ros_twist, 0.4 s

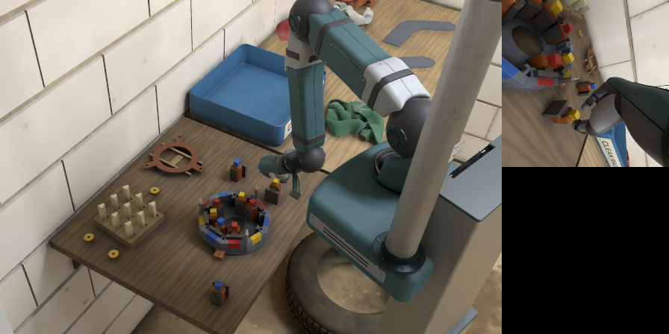R 468 -73 85, 17 -42 -89, 93 38 0, 14, tips 15 26 124, 15 67 126, 7 43 74. Base. Camera -327 785 1214, 53 -50 -68, -66 -75 5

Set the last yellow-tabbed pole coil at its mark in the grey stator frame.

twist: {linear: {x: 0.000, y: -0.001, z: -0.026}, angular: {x: 0.00, y: 0.00, z: 0.00}}
gripper: {position: 0.014}
thumb: {thumb_x: 0.000, thumb_y: 0.000, thumb_z: 0.000}
index: {index_x: 0.000, index_y: 0.000, index_z: 0.000}
middle: {middle_x: 0.000, middle_y: 0.000, middle_z: 0.000}
cmd_vel: {linear: {x: 0.000, y: 0.000}, angular: {z: 0.000}}
